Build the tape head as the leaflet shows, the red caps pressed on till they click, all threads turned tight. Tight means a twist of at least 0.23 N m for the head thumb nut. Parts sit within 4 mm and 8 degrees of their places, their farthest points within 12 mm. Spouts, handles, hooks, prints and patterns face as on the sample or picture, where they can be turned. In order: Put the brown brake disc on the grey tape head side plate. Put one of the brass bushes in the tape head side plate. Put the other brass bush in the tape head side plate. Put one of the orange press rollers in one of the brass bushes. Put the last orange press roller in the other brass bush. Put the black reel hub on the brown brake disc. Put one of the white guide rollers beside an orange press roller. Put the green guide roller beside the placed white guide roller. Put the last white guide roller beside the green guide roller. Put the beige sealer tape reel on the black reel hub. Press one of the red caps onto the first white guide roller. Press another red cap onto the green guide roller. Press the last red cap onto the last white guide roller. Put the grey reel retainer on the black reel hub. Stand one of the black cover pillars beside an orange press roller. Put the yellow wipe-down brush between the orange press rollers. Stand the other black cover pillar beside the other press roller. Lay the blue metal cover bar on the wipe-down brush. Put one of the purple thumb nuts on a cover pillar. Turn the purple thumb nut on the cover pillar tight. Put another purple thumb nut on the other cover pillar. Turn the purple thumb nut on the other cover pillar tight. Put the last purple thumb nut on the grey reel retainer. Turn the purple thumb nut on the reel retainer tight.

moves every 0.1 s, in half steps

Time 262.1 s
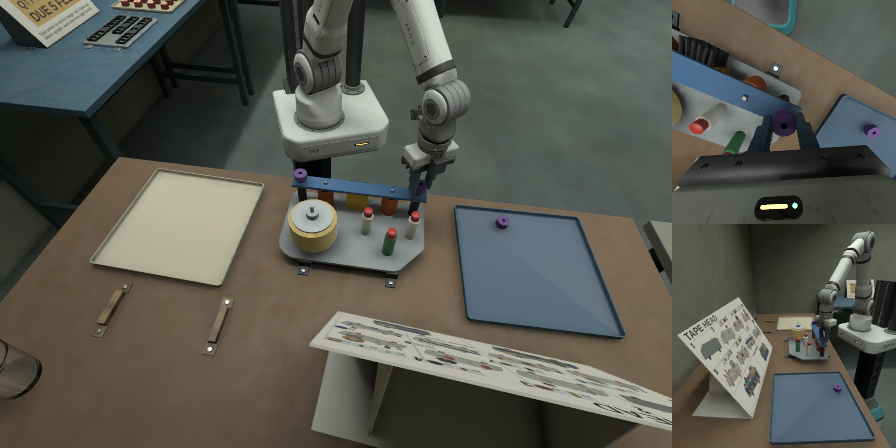C553 R551649388500600499592500538031e510531446

R500512500
R500508500
hold
hold
R500504500500546500500
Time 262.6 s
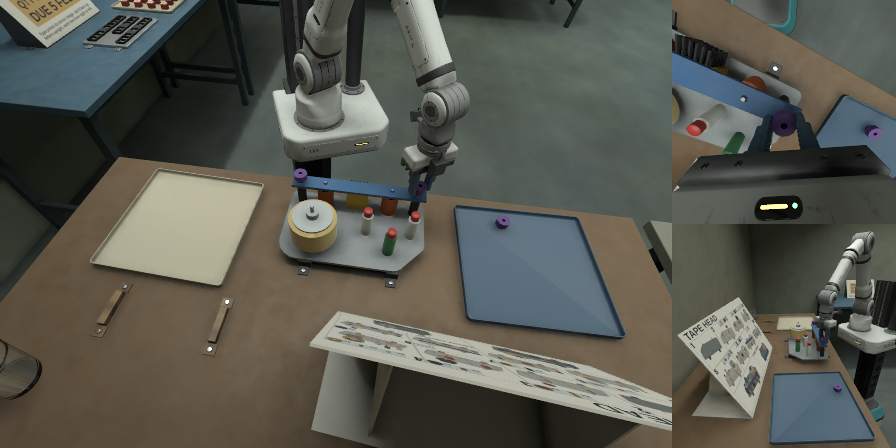C553 R551650388500600499592500538031e510532446

R500504500500592500500
R498504500502612500500
R498504500502614500500
R498504500500616500500
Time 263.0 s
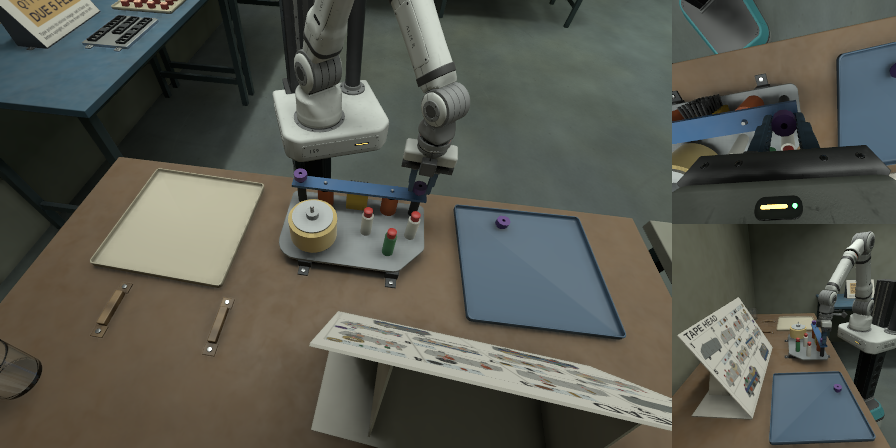C553 R551650388500600499594500467031e511532446

R498504500500616500500
R498504500500616500500
R498504500500616500500
R498504500500616498500
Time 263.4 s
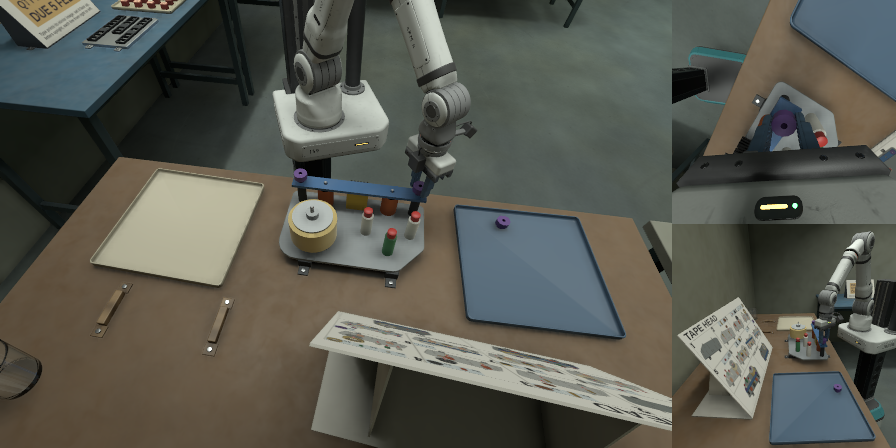C553 R551650388500600499538500408031e511532446

R498504501500614498500
R498504501500614500500
R498504501500616500500
R498504501500616500500
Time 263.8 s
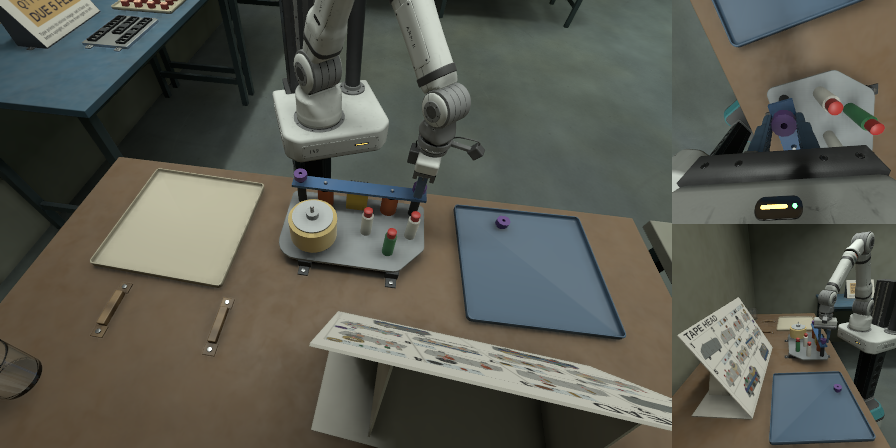C553 R551650388500600500458500409031e511532445

R498504501500616500500
R498504501500616500500
R498502501500616500500
R498502501500614500500
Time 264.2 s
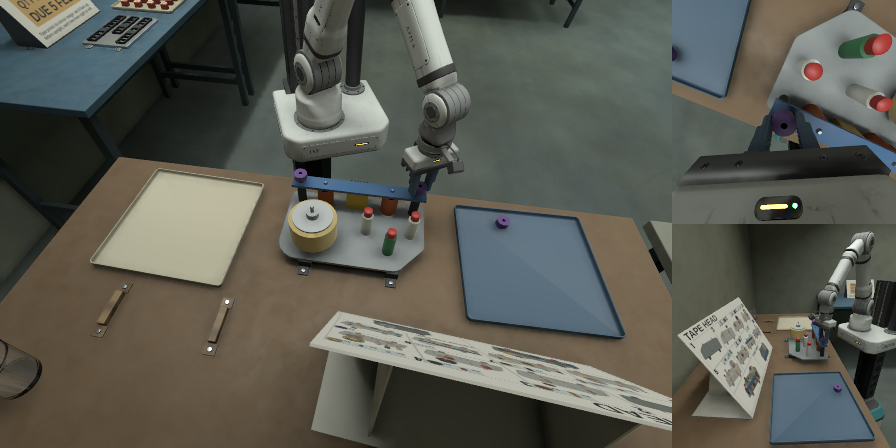C553 R551650388500600500404500471031e511532445

R498502501500614500500
R500502502500616500500
R500502502500616500500
R500502502500616500500
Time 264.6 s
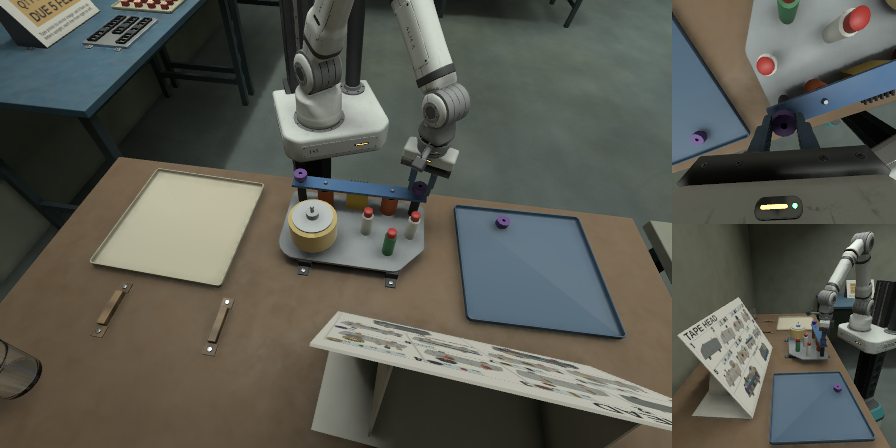C553 R551650388500600500414500551031e511532445

R500502502500616500500
R500502502500616500500
R500502502500614500500
R500502502500614500500
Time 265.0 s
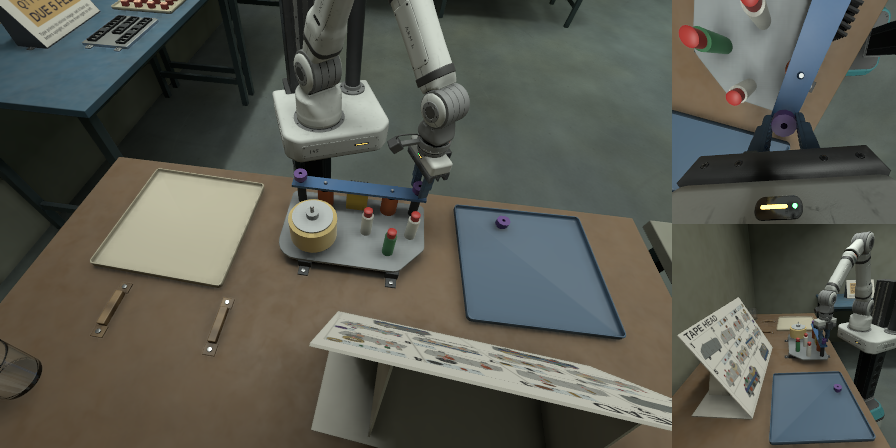C553 R551650388500600500480500598031e511532445

R500502502500616500500
R500502502500616500500
R500502500500608500500
R500502500500570500500
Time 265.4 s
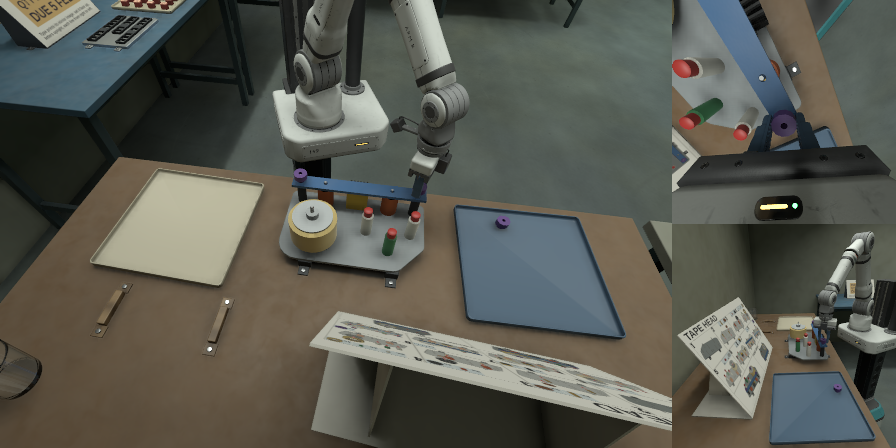C553 R551650388500600500558500582031e511532446

hold
hold
hold
R500502500500500500510
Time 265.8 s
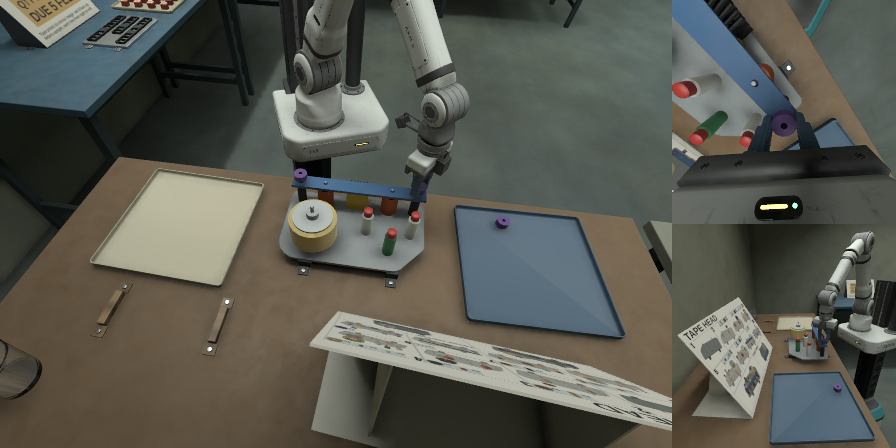C553 R551650388500600500567500575031e511532446

R500502500500500500509
hold
hold
R500498502500476500500
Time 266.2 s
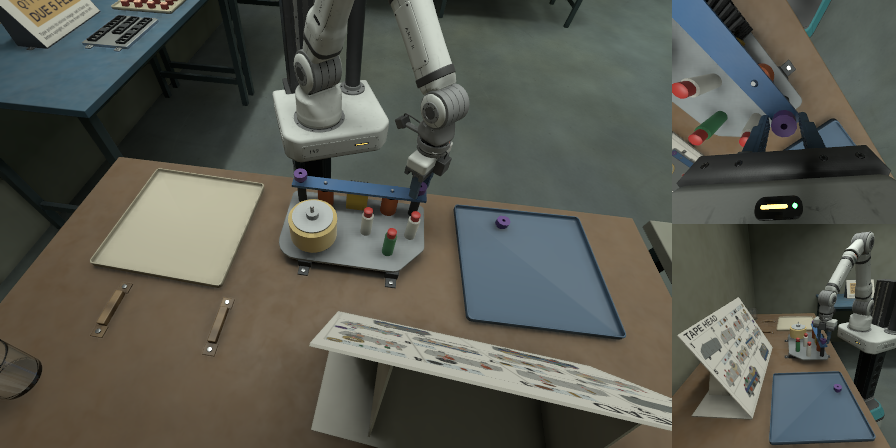C553 R551650388500600500565500576040e511532445

R500498500500432500500
R500500500500398500500
R498500500500388500500
R500500500500386500500
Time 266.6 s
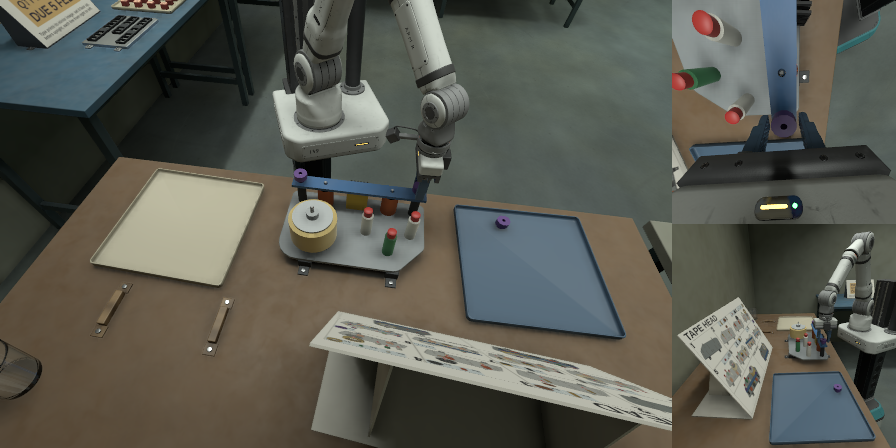C553 R551650388500600500510500600040e511532445

R500500500500386500500
R500500500500386500500
R500500500500386500500
R500498500500386500500
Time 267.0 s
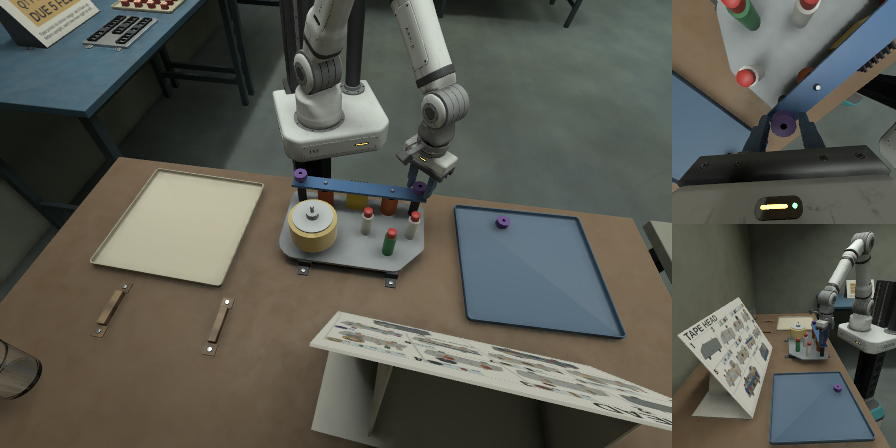C553 R551650388500600500433500574040e511532445

R500500500500386500500
R500500500500386500500
R500500500500386500500
R500498500500386500500
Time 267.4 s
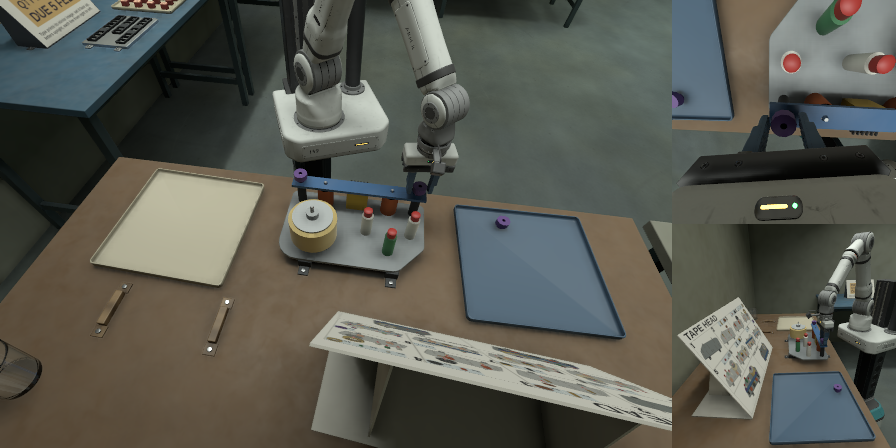C553 R551650388500600500400500499040e511532445

R500500502500386500500
R500500500500386500500
R500500500500386500500
R500500500500386500500
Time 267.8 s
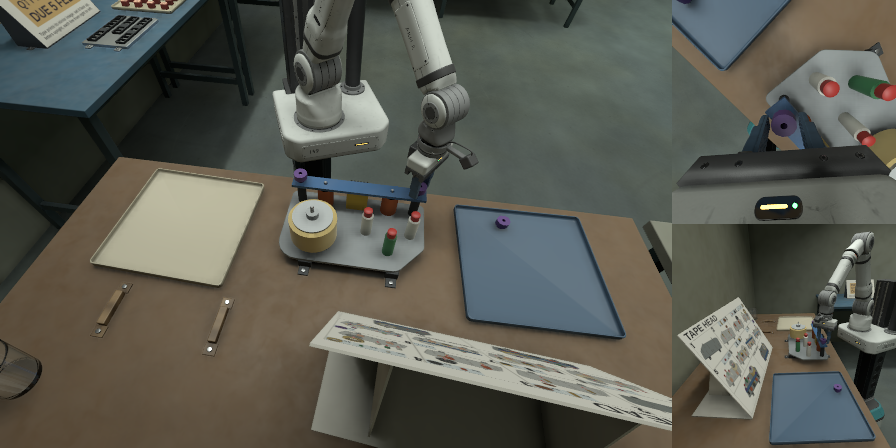C553 R551650388500600500442500419040e511532445

R500500500500386500500
R500500500500386500500
R500498500500386500500
R500498500498386500500
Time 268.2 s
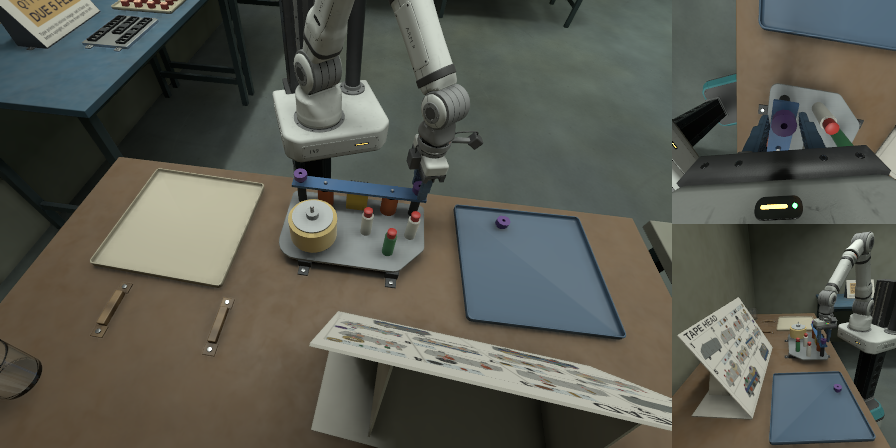C553 R551650388500600500521500402040e511532445

R500500500498386500500
R500500502500386500500
R500500500500386500500
R498500500500388500500
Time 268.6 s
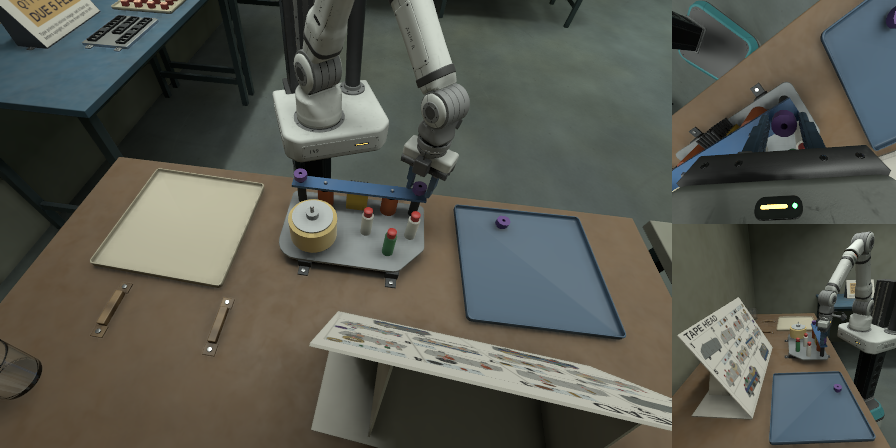C553 R551650388500600500581500441040e511532445

R498500500500388500500
R500500500500386500500
R500500500500386500500
R500500500500410500500
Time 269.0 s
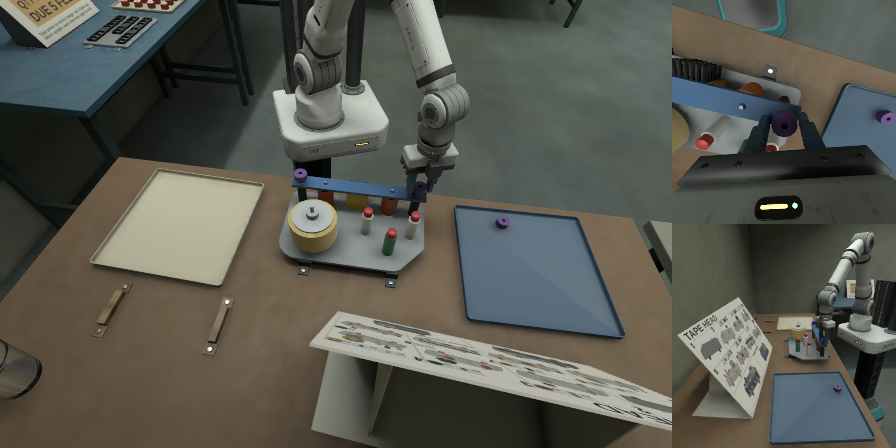C553 R551650388500600500598500520040e511532445

R500498500500454500500
hold
hold
R500500502500502500486
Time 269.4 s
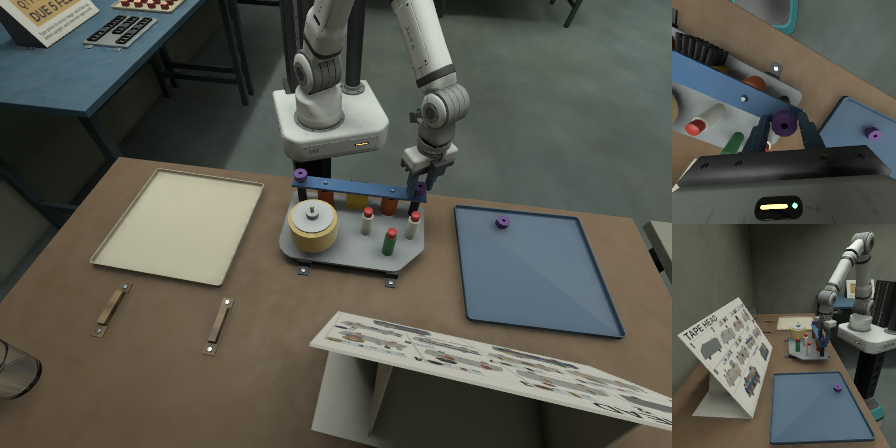C553 R551650388500600500592500540040e511532445

hold
R500500500
hold
hold
hold
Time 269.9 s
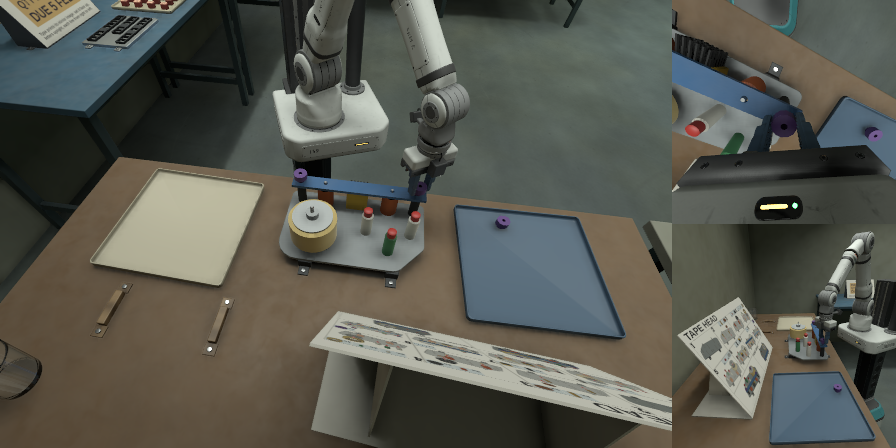C553 R551650388500600500592500539032e511532445

R500500500500508500500
R500500500500546500500
R500500500500588500500
R500500500500610500500
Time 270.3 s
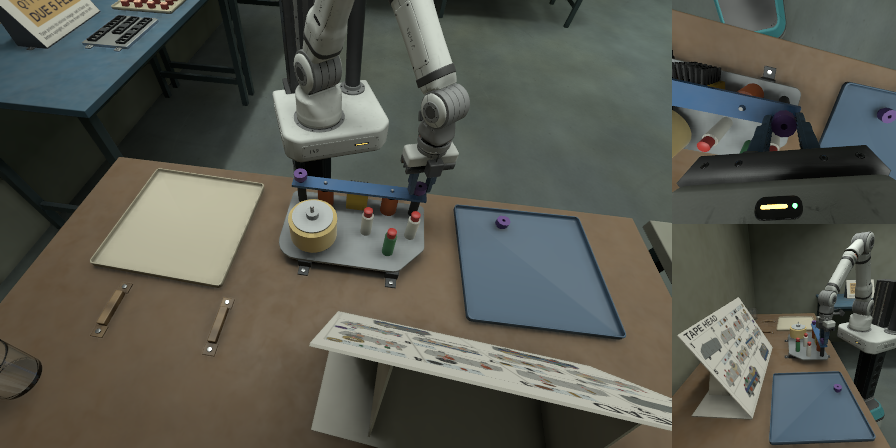C553 R551650388500600500600500507032e511532445

R498500500500614500500
R498500500500614500500
R498500500500614500500
R498500500500614500500
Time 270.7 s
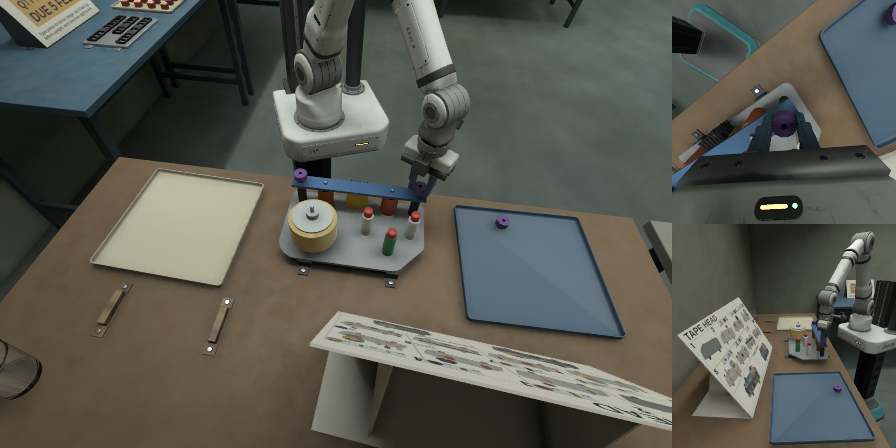C553 R552650388500600500573500431032e511532445

R498500500500614500500
R498500500500614500500
R498500500500614500500
R496500501500614500500
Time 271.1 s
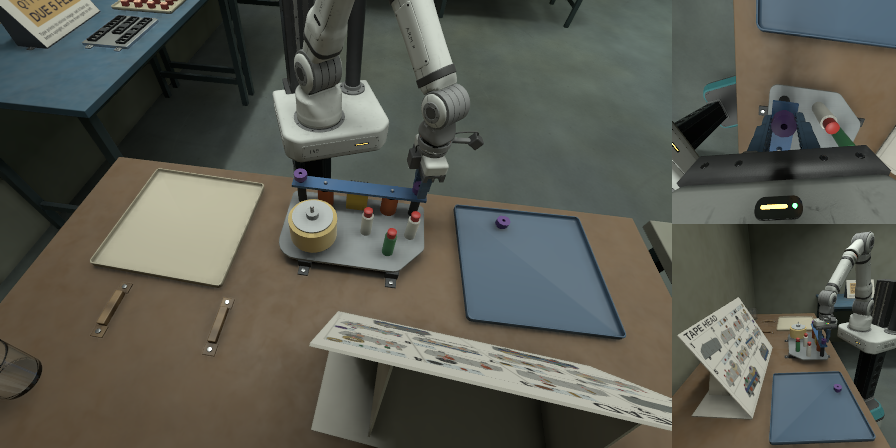C553 R552650388500600500508500400032e511532445

R498500501500614500500
R498500501500614500500
R498500501500614500500
R498500501500614500500
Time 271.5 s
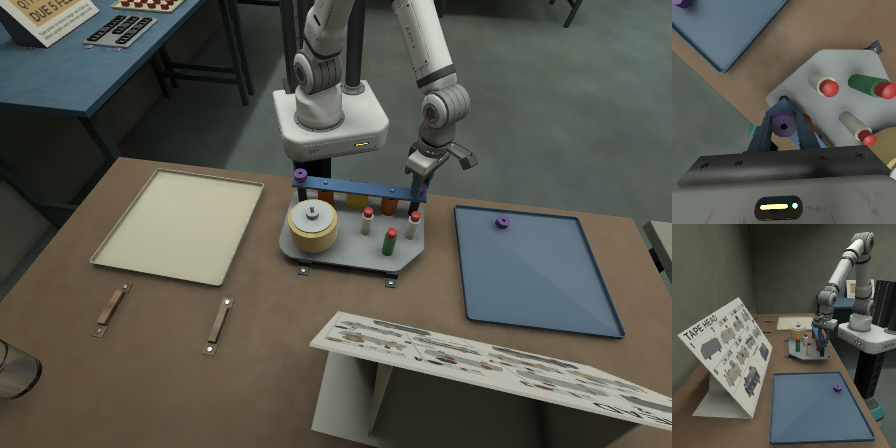C553 R552650387500600500424500435032e511532445

R498500501500614500500
R497500503500614500500
R497500503500614500500
R499500504500614500500
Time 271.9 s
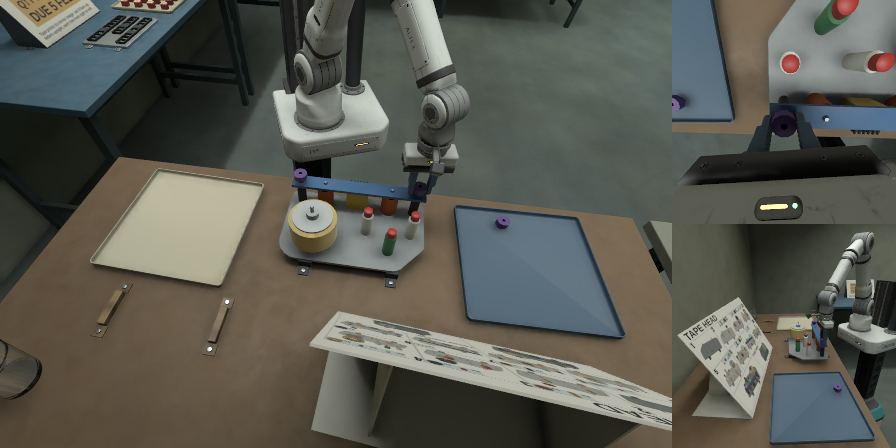C553 R551650387500600499401500512032e511532445

R499500504500614500500
R500500502500614500500
R500500502500614500500
R500500502500614500500
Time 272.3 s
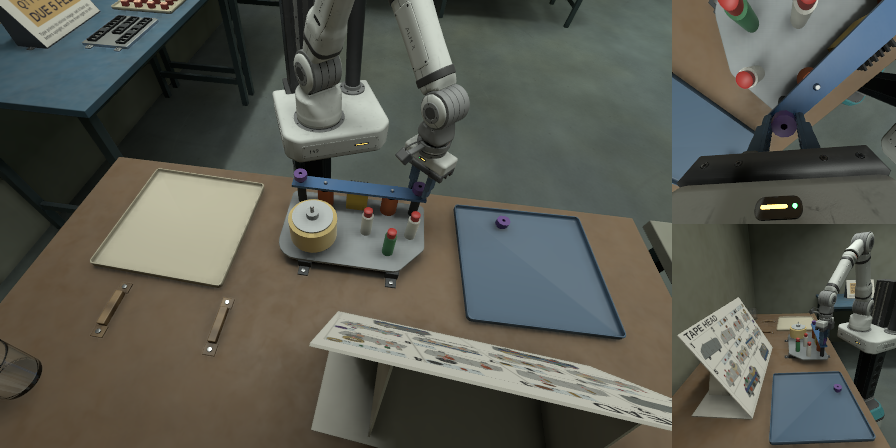C553 R551651387500600500442500582032e511532445

R500500502500614500500
R500500502500614500500
R500500502500614500500
R500500500500614500500
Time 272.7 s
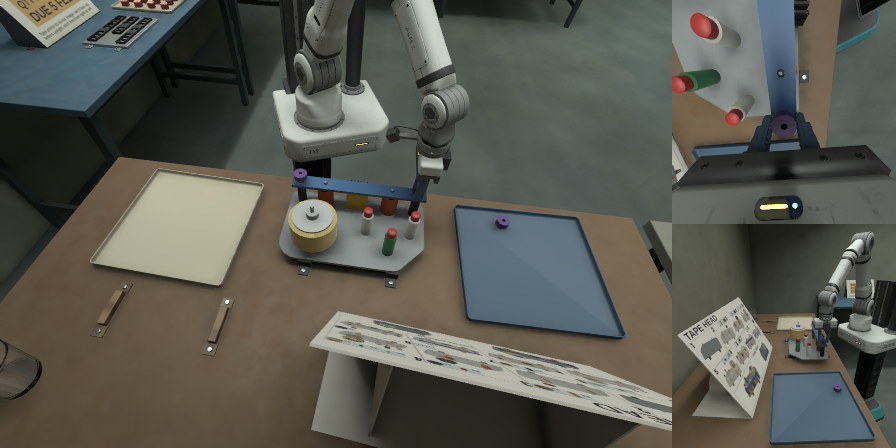C553 R551651388500600500522500598032e511532445

R500500500500606500500
R500500500500568500500
R500500500500526500500
hold
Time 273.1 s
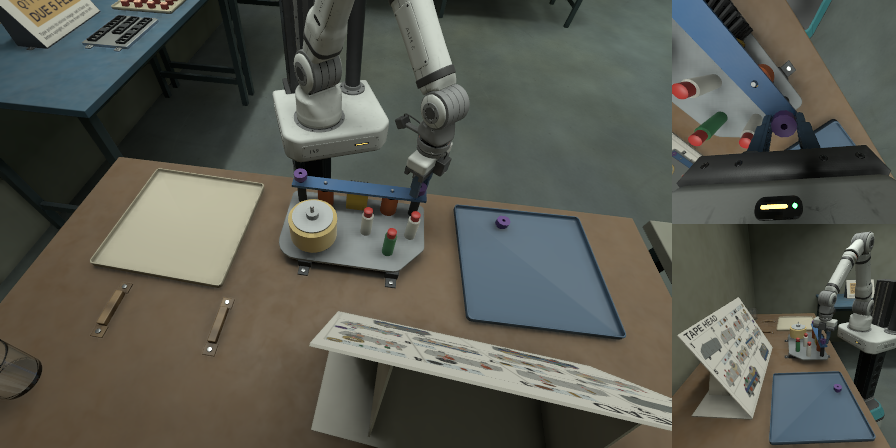C553 R551651388500600500567500574032e511532445

hold
R500500500500500500510
R500500500500500500508
hold
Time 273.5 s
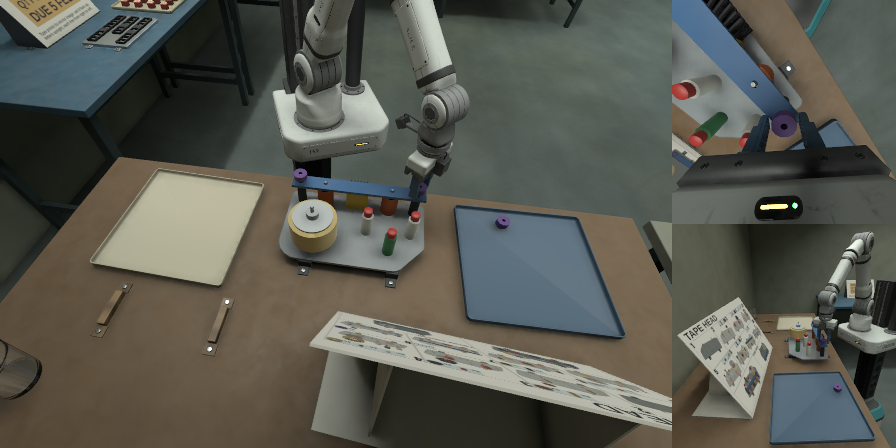C553 R551651388500600500567500574041e511532445

hold
R500500500500492500500
R500500500500454500500
R500500500500412500500
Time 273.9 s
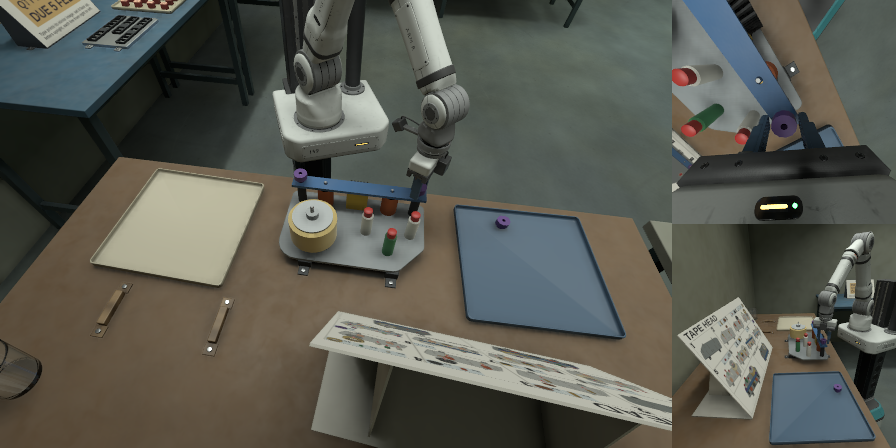C553 R551651388500600500549500587040e511532445

R500498500500390500500
R500498500500386500500
R500500500500386500500
R500500500500386500500
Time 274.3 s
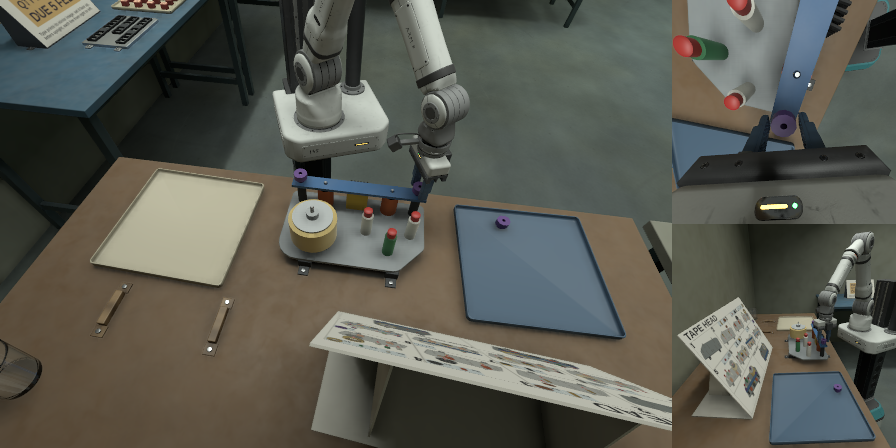C553 R551651388500600500468500595040e511532445

R500500500500386500500
R500500500500386500500
R500500500500386500500
R500500500500386500500
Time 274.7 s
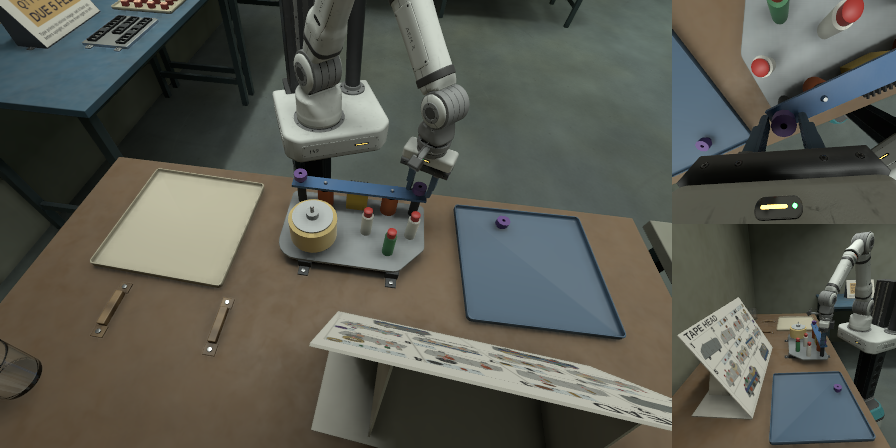C553 R551651388500600499408500540040e511532445

R500500502500386500500
R500498502500386500500
R500498500500386500500
R498500500500386500500
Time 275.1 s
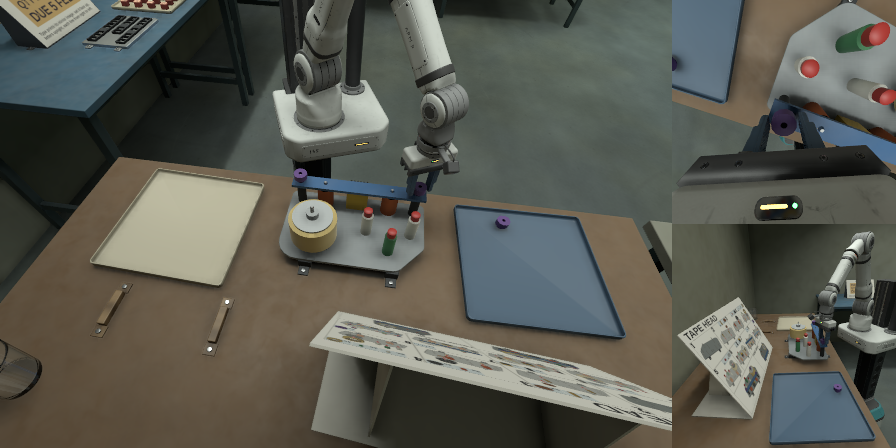C553 R551650388500600499409500459040e511532445

R498500500500386502500
R500500500500386502500
R502500500500386500500
R500500500500386500500
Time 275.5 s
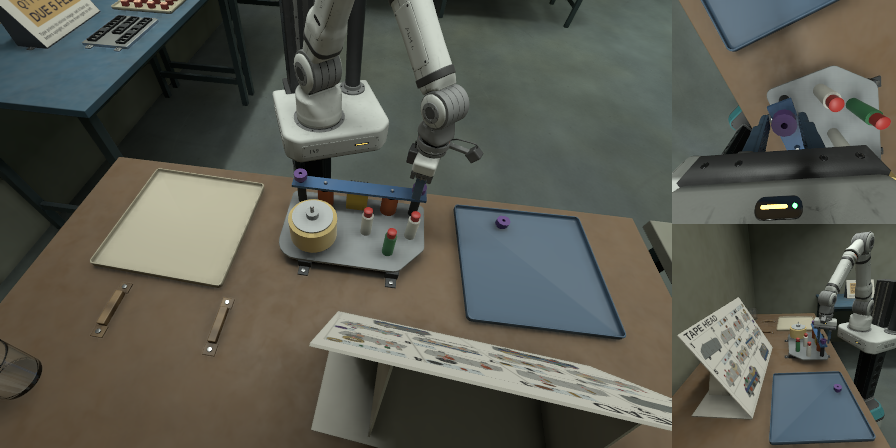C553 R551651388500600500469500405040e511532445

R498500500500386500500
R500500500500386500500
R500500500500386500500
R500498500500386500500
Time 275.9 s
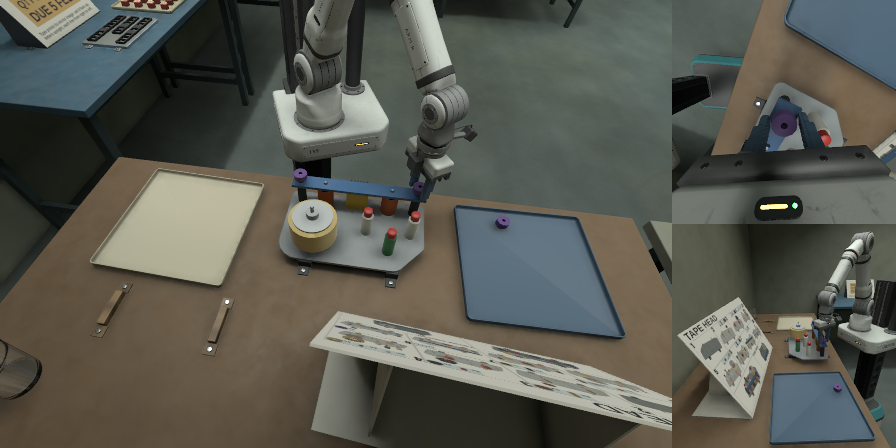C553 R551651388500600500550500414040e511532445

R500498500500386500500
R500500500500386500500
R500500500500386500500
R500500500498388500500
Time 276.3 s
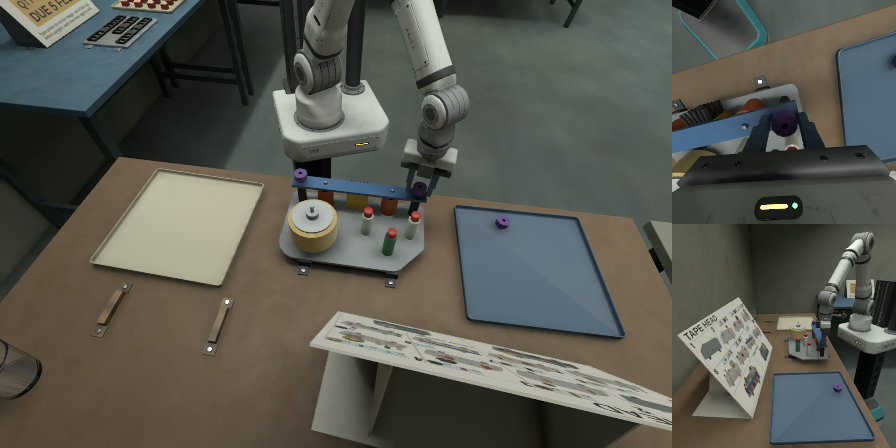C553 R551651388500600500598500479040e511532445

R500500500498388500500
R500500502500394500500
R500500500500432500500
R500500500500474500500
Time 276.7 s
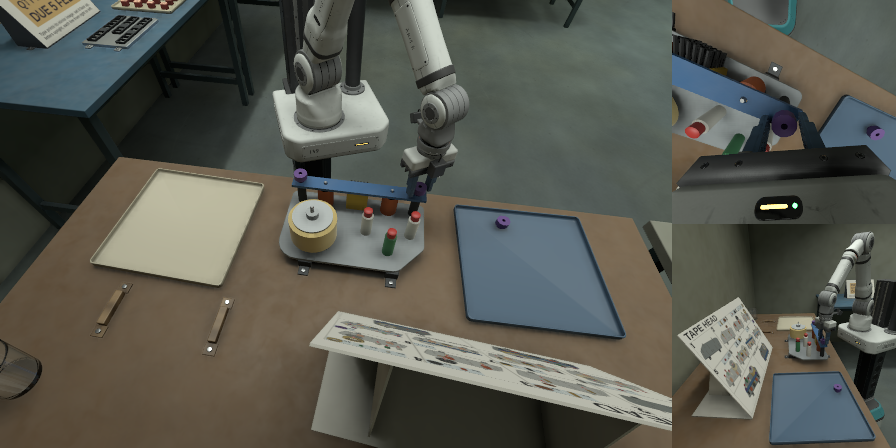C553 R551651388500600499592500539040e511532445

hold
hold
R500498500500500500487
hold
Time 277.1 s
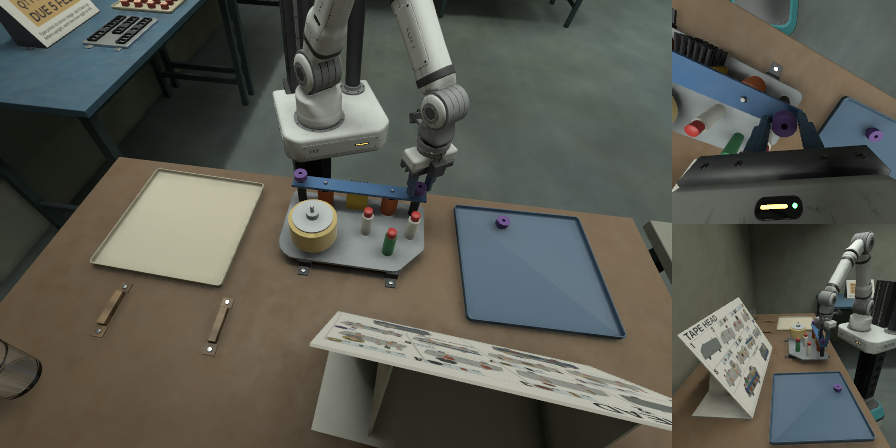C553 R551651388500600500592500540034e511532445

hold
hold
R500500500500508500500
R500500500500548500494
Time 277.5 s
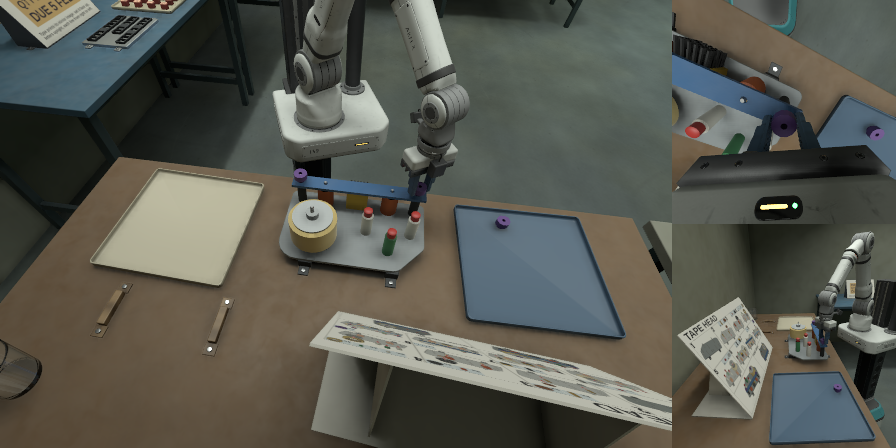C553 R551651388500600500594500534032e511532445

R500500500500588500500
R500500500500610500500
R498500500500614500500
R498500500500614500500
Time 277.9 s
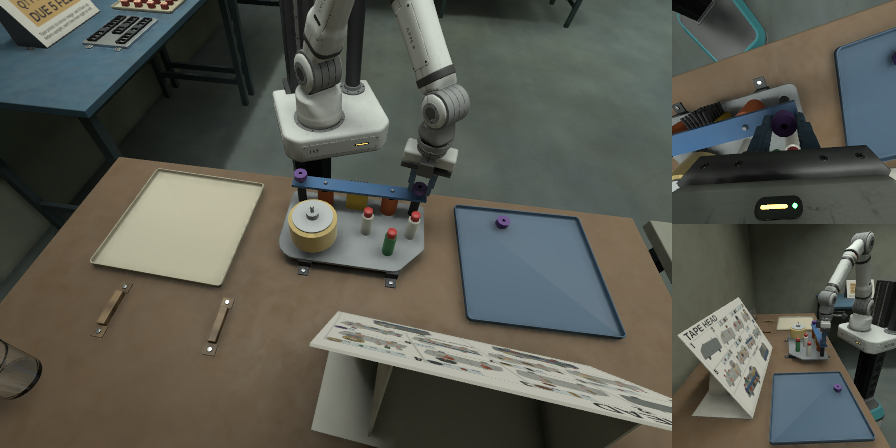C553 R551651388500600500594500467032e511532445

R498500500500614500500
R498500500500614500500
R498500500500614500500
R498500500500614500500
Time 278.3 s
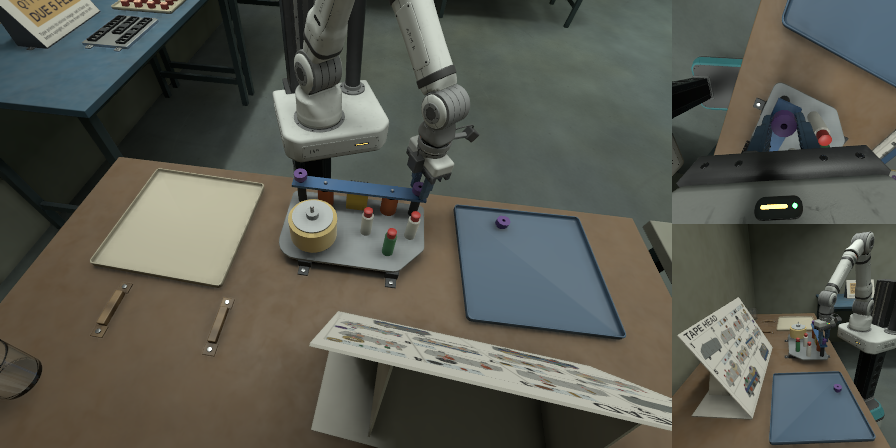C553 R552651388500600500539500408032e511532445

R498500500500614500500
R498500501500614500500
R498500501500614500500
R498500501500614500500
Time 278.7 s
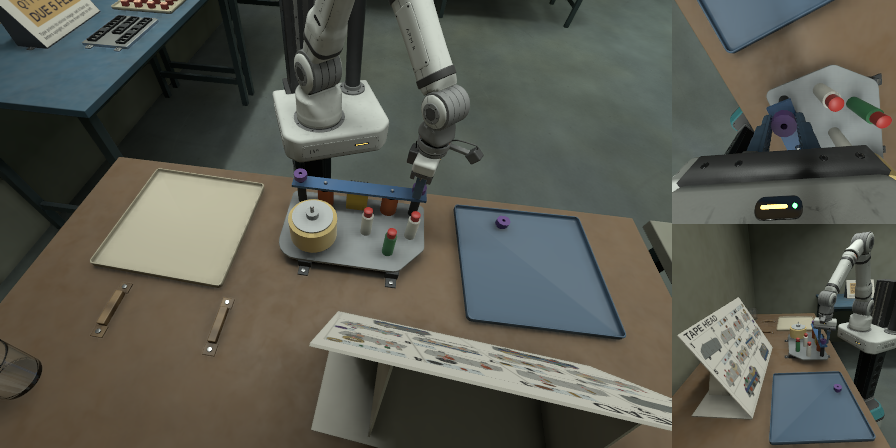C553 R552651388500600500457500409032e511532445

R498500501500614500500
R498500501500614500500
R498500501500614500500
R498500501500614500500
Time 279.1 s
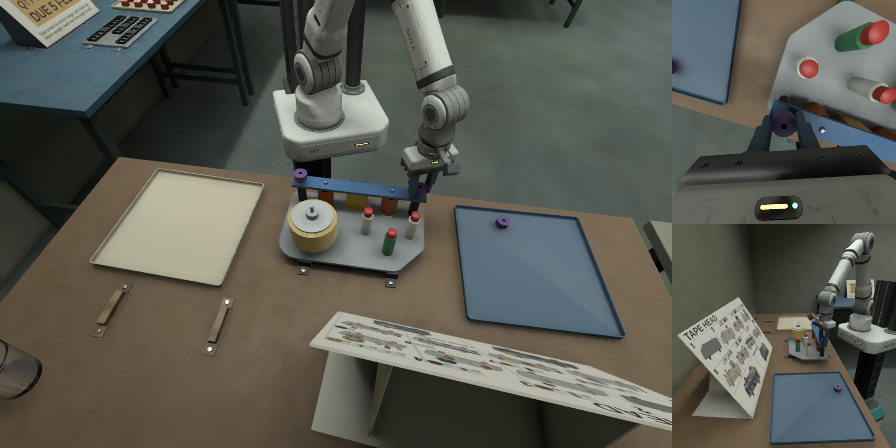C553 R551651387500600500402500481032e511532445

R498500501500614500500
R500500502500614500500
R500500502500614500500
R500500502500614500500
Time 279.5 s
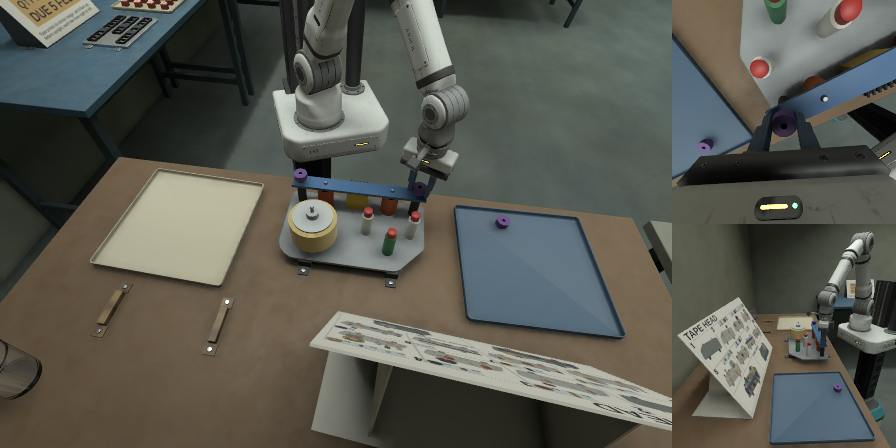C553 R551651387500600500420500560032e511532445

R500500502500614500500
R500500502500614500500
R500500502500614500500
R500500502500614500500
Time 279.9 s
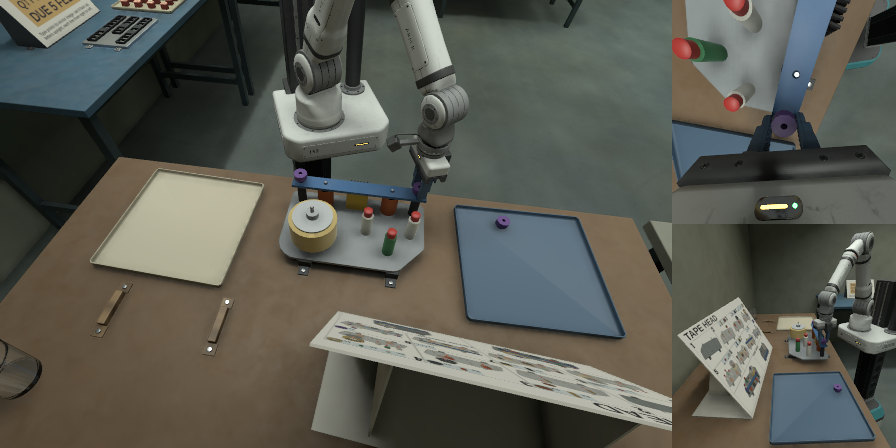C553 R551651388500600500491500600032e511532445

R500500502500614500500
R500500500500614500500
R500500500500608500500
R500500500500568500500
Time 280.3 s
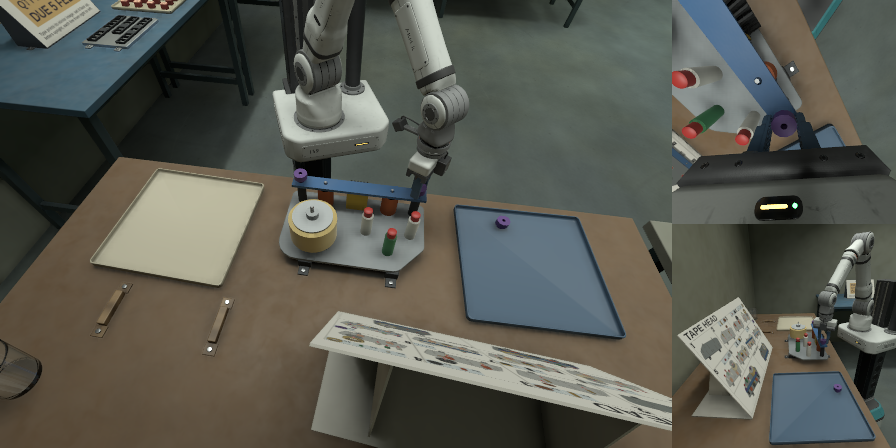C553 R551651388500600500564500577032e511532445

R500500500500526500500
hold
hold
R500500500500500500510
R500500500500500500508
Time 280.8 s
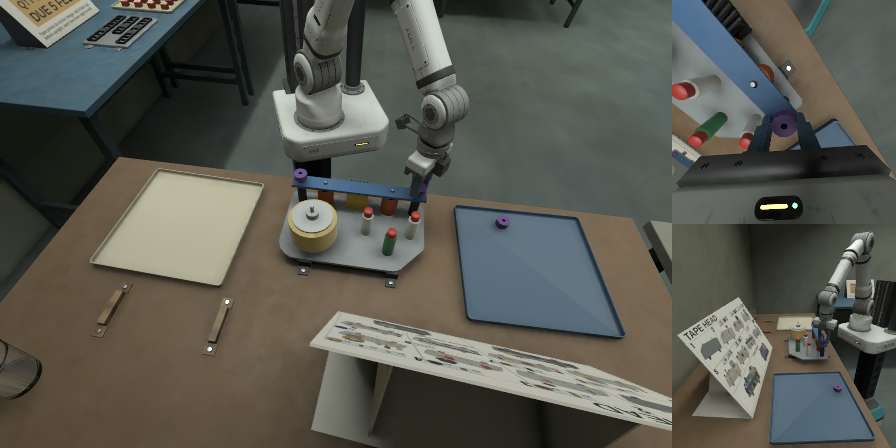C553 R551651388500600500567500574032e511532445

hold
hold
R500500500500492500500
R500500500500456500500
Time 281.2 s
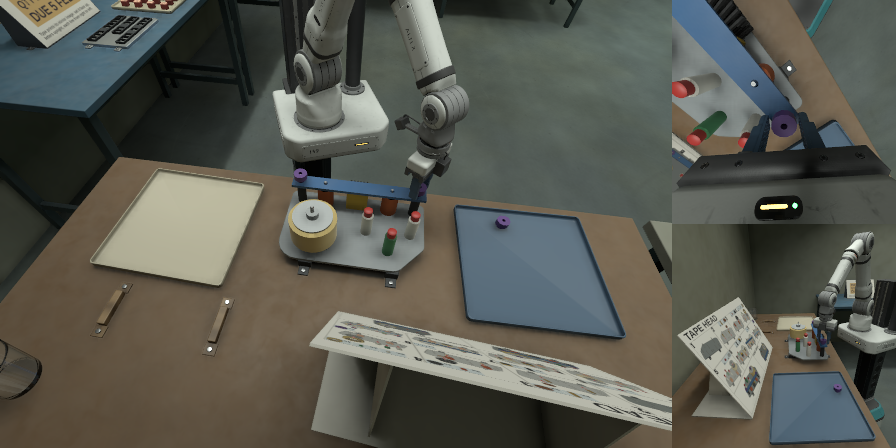C553 R551651388500600500563500578040e511532445

R500500500500418500500
R500498500500398500500
R500498500500394500500
R500500500500392500500
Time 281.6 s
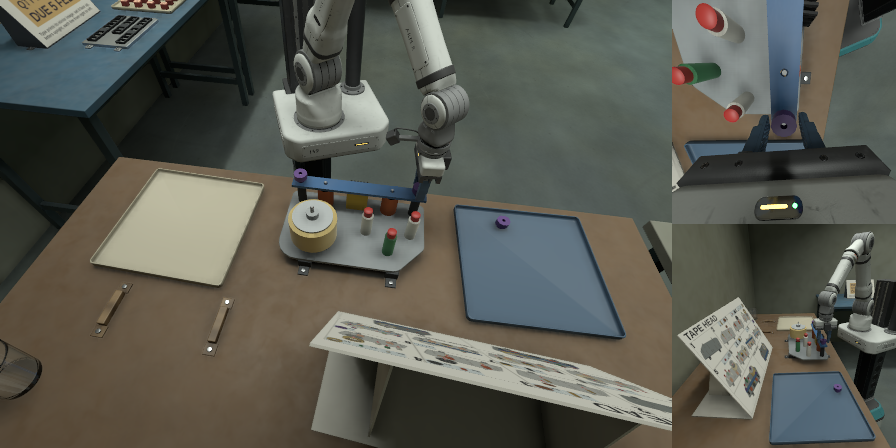C553 R551651388500600500494500600040e511532445

R500500500500392500500
R500500502500394500500
R500500502500394500500
R500500500500394500500
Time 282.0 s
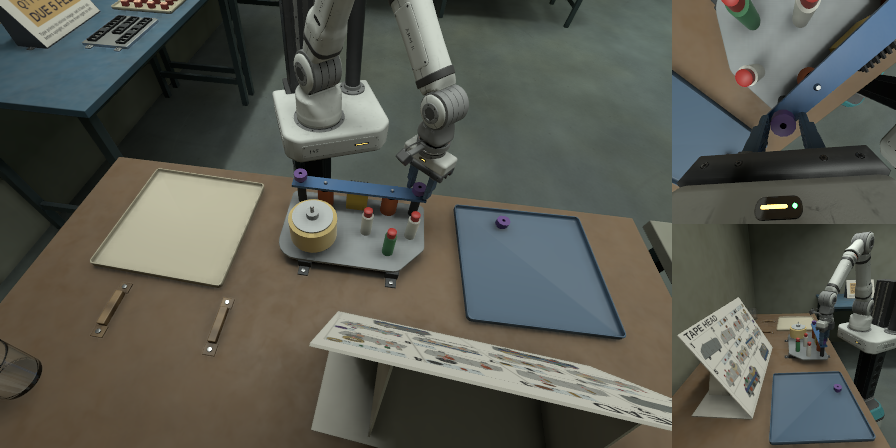C553 R551651388500600499425500567040e511532445

R500500500500394500500
R498500500500394500500
R498498500500392500500
R500498500500392500500
